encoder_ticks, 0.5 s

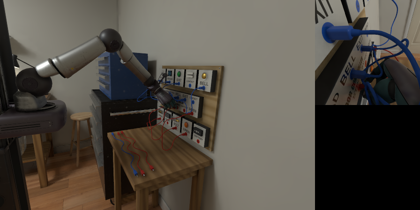R joints 6 58 33 73 91 -63 -8, 750 11 227, 67 3 -74, -9 -99 -12, 0, tips 13 38 123, 16 58 126, 7 45 63, -10 43 56, -22 42 51. Torso joints 730. Base. Camera 201 -785 456, 46 86 -23, 89 -46 4
2121,2711,2418,2876,3088,1332,1959,0,13,38,123,16,58,126,7,45,63,-10,43,56,-22,42,51,730,0,0,2048

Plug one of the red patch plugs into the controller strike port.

2130,2678,2421,2928,3091,1327,1985,6,15,29,125,16,64,126,7,44,69,-10,40,65,-21,39,59,729,0,0,2049
